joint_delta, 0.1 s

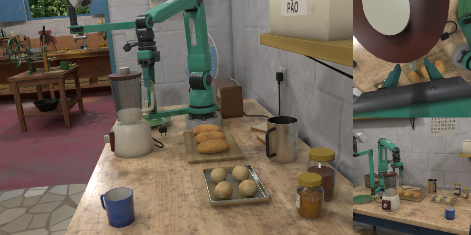R joints 51 -1 107 73 -114, 230 -280 1047, 2 -2 -100, -89 45 -3, 61. Camera 1547 -530 1271, -93 24 -27, 27 96 -8

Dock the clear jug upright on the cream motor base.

R487440489495498508
